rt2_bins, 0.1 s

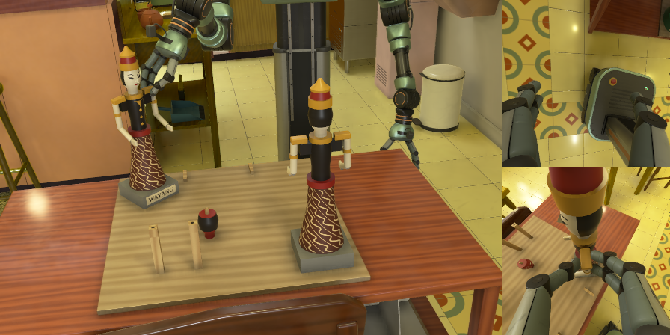R 709 -349 1106, 47 -45 -76, -69 -72 0, 12, tips 0 -15 146, 12 14 147, -12 13 147. L 108 340 578, 29 -13 -95, 16 -97 19, 126, tips 0 75 145, 12 -74 147, -12 -74 147. Base. Camera 2010 42 1571, -88 -11 -46, -9 99 -6

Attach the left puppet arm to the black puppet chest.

0 128 128 128 128 128 128 222 128 127 128 128 129 128 128 130 128 128 128 128 128 128 128 0 128 128 128 128 128 128 128 128 128 128 128 128
